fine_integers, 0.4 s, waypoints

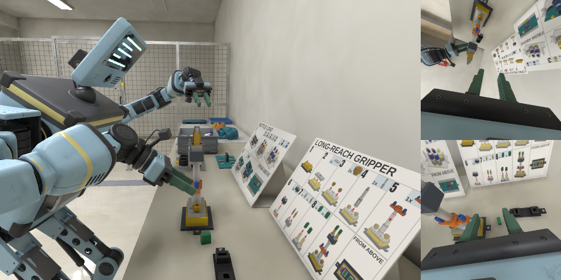R 532 -203 167, 77 23 -59, 29 -96 0, 50. L 532 165 368, 36 -74 -57, 90 44 0, 31. Base. Camera 632 -780 407, -8 98 -20, 100 8 1
53237,-20326,16680,-26610,-3876,-13522,5020,53180,16487,36789,11907,19140,-6242,3136,0,0,0

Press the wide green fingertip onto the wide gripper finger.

56002,-21233,5855,-26301,-4433,-13325,5320,53191,16501,36773,11908,19142,-6244,3136,-7,-8,-1
